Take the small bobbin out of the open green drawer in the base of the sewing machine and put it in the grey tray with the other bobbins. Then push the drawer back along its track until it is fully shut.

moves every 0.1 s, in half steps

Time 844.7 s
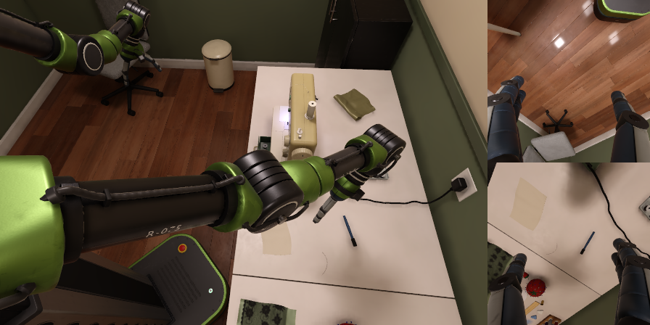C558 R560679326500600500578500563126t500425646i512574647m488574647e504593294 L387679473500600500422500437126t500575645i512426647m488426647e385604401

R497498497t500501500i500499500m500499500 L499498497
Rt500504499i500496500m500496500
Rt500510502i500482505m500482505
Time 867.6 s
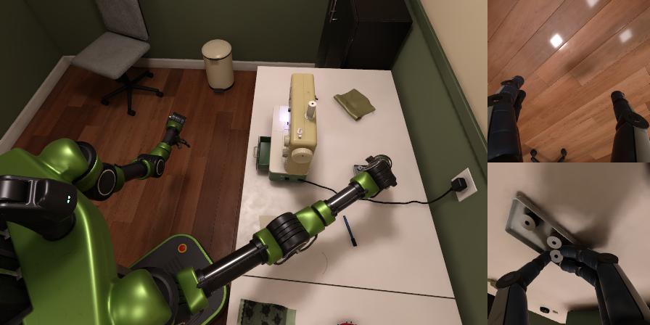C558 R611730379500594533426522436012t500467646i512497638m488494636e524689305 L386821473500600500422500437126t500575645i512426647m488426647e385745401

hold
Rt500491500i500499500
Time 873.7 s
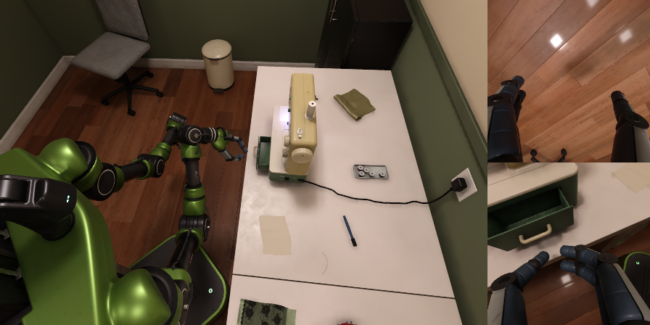C558 R488722395563572473458502409017t500461646i512497638m488494636e445736327 L387821473500600500422500437126t500575645i512426647m488426647e385745401

hold
R512498496
R525496496
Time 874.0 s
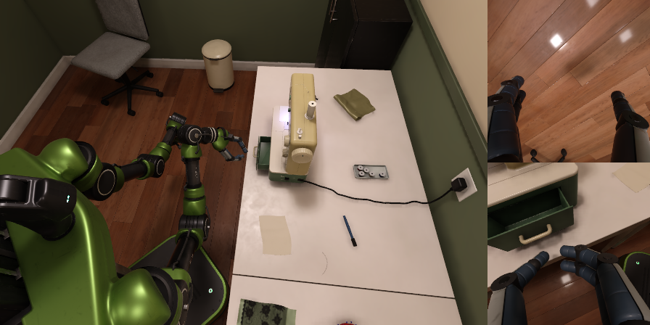C558 R489722395563572473458502409017t500461646i512497638m488494636e445736327 L386821473500600500422500437126t500575645i512426647m488426647e385745401

R534496495
R538496494
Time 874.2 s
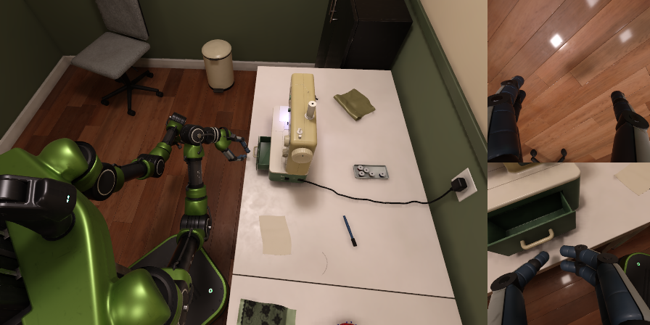C558 R491722395563572473458502409017t500461646i512497638m488494636e447736327 L387821473500600500422500437126t500575645i512426647m488426647e385745401

R538498494
R536498493
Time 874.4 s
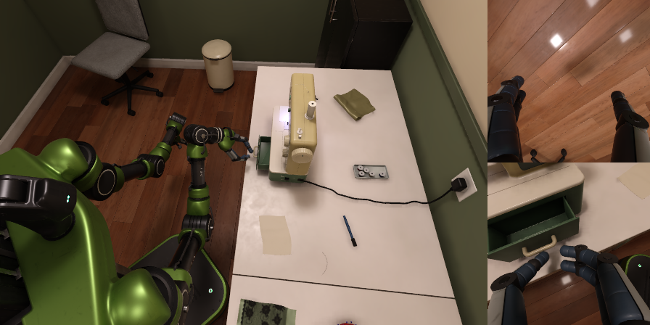C558 R495722395563573473458502409017t500461646i512497638m488494636e448736326 L387821473500600500422500437126t500575645i512426647m488426647e385745401

R536498493
R536498493t500499500
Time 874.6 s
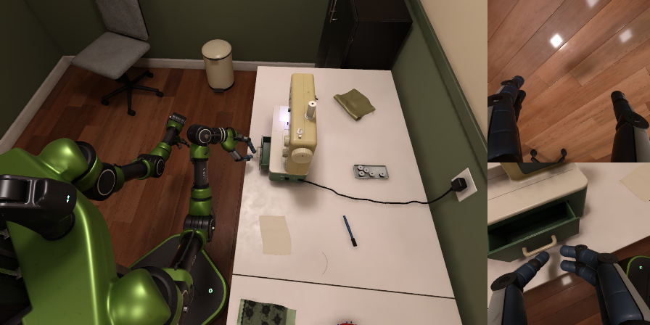C558 R498722394563573473458502409017t500462646i512497638m488494636e450736326 L386821473500600500422500437126t500575645i512426647m488426647e385745401

R536498493
R536498493
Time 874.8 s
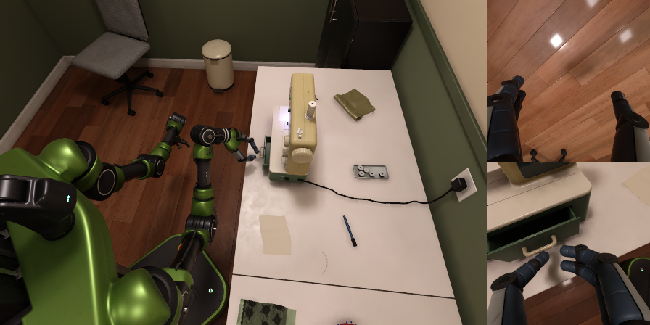C558 R501722394563573473458502409017t500461646i512497638m488494636e451736326 L386821473500600500422500437126t500575645i512426647m488426647e385745401

R532498494t500498500
R527498495
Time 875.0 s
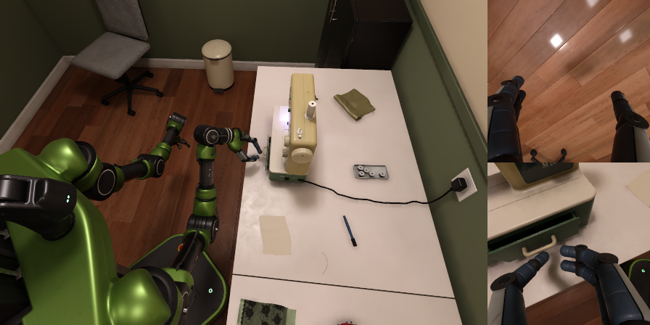C558 R504722394563573473458502409017t500461646i512497638m488494636e453736326 L387821473500600500422500437126t500575645i512426647m488426647e385745401

R523498495t500499499
R518498496
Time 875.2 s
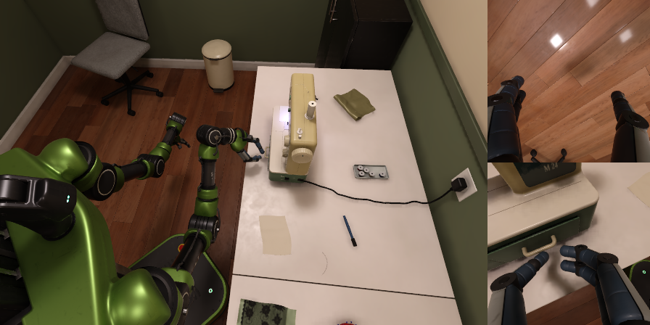C558 R506722393563573473458502409017t500461645i512497638m488494636e454736326 L387821473500600500422500437126t500575645i512426647m488426647e385745401

hold
Rt500498501
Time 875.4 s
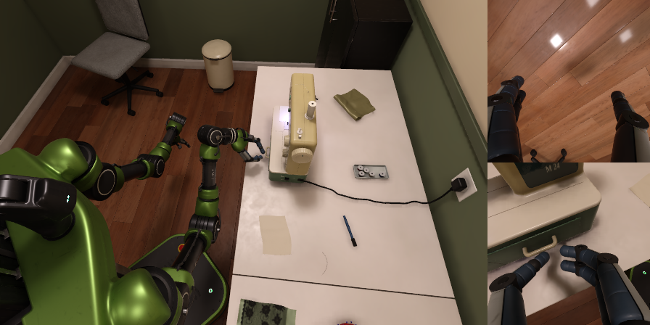C558 R507722394563573473459502409016t500462644i512497638m488494636e454736326 L386821473500600500422500437126t500575645i512426647m488426647e385745401

R491496497502502501500t500497502
R475492498t500498502
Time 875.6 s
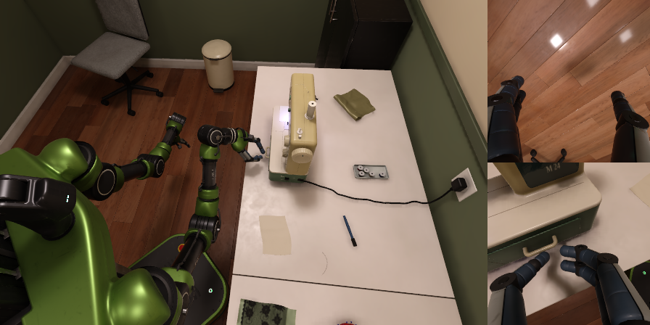C558 R506722393563573473459502409016t500462645i512497638m488494636e454736326 L386821473500600500422500437126t500575645i512426647m488426647e385745401

R463476502t500497502
R457460502t500501500 L498498499
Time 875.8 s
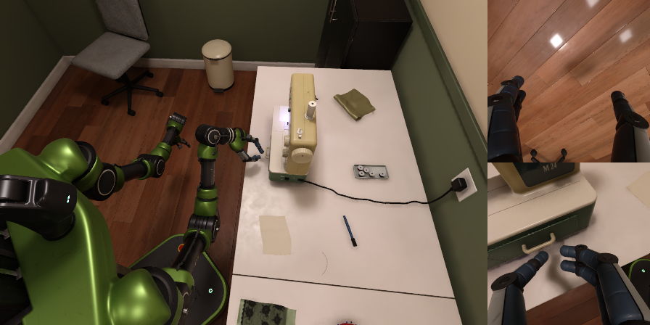C558 R504721394563573473458502409018t500460646i512497638m488494636e453735326 L387821473500600500422500437126t500575645i512426647m488426647e385745401

R465452503
R475454500
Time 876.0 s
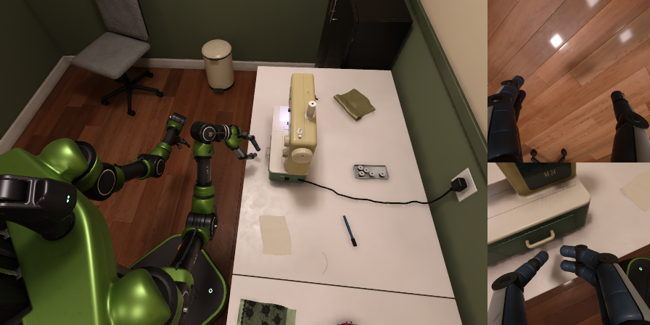C558 R500717394563573473458503409018t500461646i512497638m488494636e451733328 L387821473500600500422500437126t500575645i512426647m488426647e385745401

R488470498
R495484496t500500499
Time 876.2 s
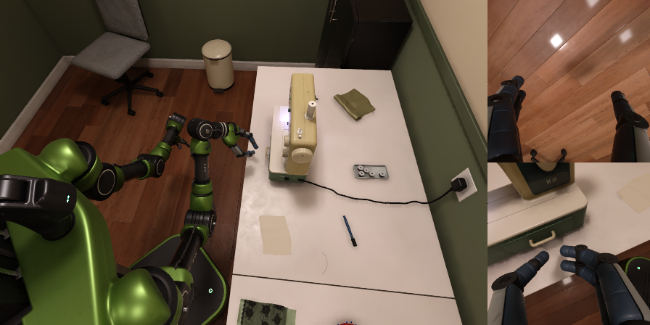C558 R499714394563573473458503409017t500461646i512497638m488494636e451732330 L386821473500600500422500437126t500575645i512426647m488426647e385745401

hold
hold
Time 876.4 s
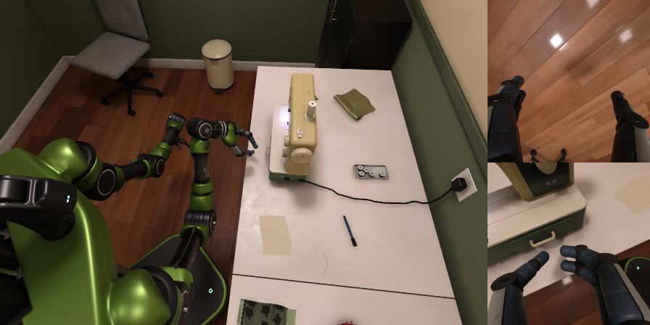C558 R499713394563573473458503409017t500461646i512497638m488494636e451731330 L386821473500600500422500437126t500575645i512426647m488426647e385745401

hold
R492488499t500509500i500522507m500522508
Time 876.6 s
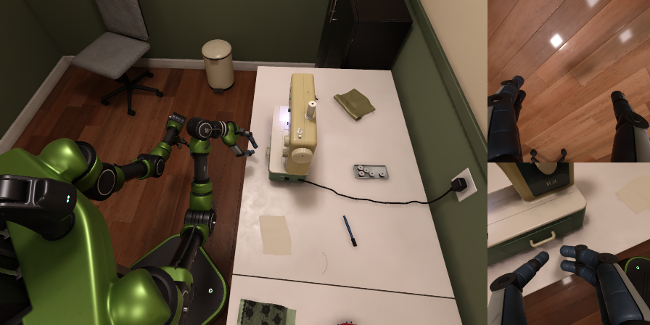C558 R499713394563573473458503409017t500461645i512497638m488495636e451731330 L386821473500600500422500437126t500575645i512426647m488426647e385745401

R483476500t500501500i500539509m500540510
R470458502t500491500i500545507m500546509
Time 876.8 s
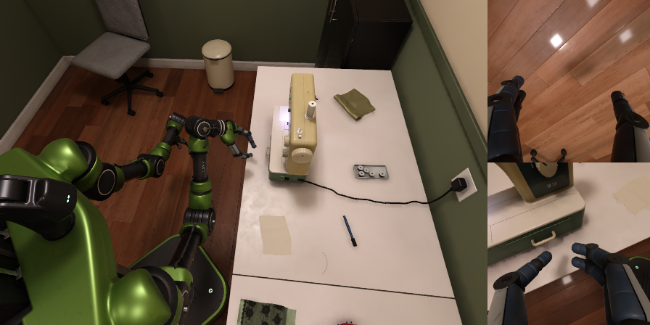C558 R497711394563573473458503409038t500465645i512521646m488519645e450730331 L386821473500600500422500437126t500575645i512426647m488426647e385745401

R460444501t500479500i500535504m500536505
R453432503t500474500i500534500m500536500
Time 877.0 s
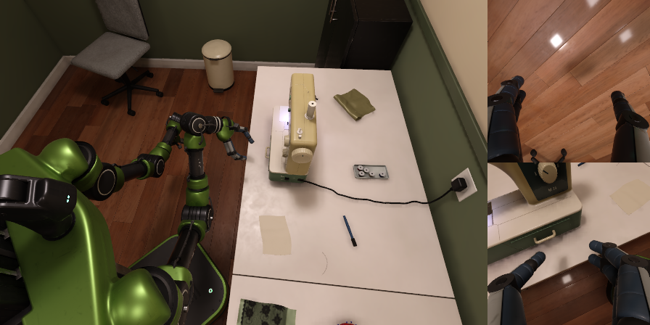C558 R493706395563573473458503409074t500451646i512543647m488541648e448728333 L386821473500600500422500437126t500575645i512426647m488426647e385745401

R453432501t500474500i500532499m500533499
R460442501t500478500i500523500m500524500
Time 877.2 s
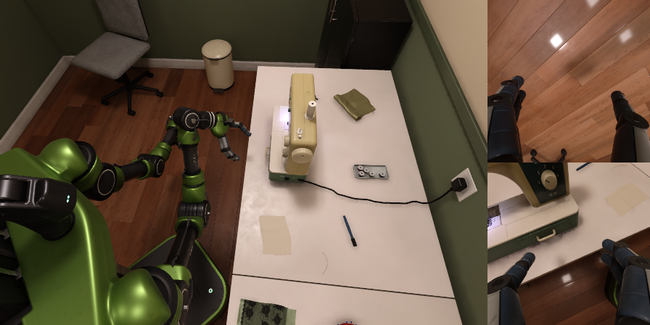C558 R489700395563573473458503409111t500435646i512563647m488563647e446724336 L386821473500600500422500437126t500575645i512426647m488426647e385745401

R470456500i500513500m500513500
R483474500i500507499m500507499
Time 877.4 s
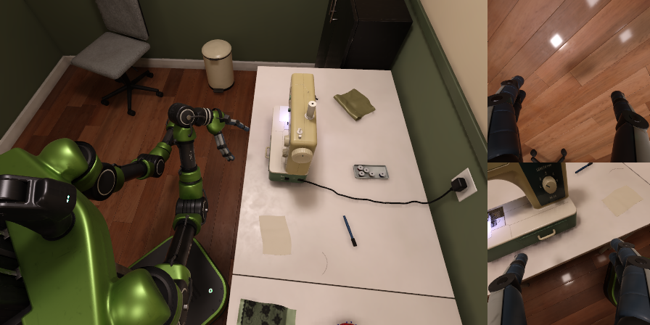C558 R487696395563573473458503409126t500426646i512571647m488571647e444722338 L386821473500600500422500437126t500575645i512426647m488426647e385745401

hold
hold
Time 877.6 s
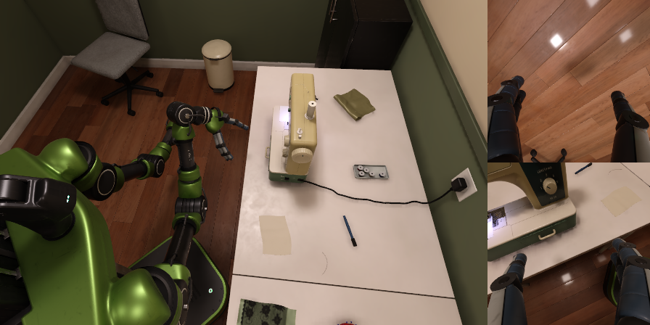C558 R486696396563573473458503409126t500425646i512573647m488573647e444721338 L386821473500600500422500437126t500575645i512426647m488426647e385745401

hold
Ri500501500
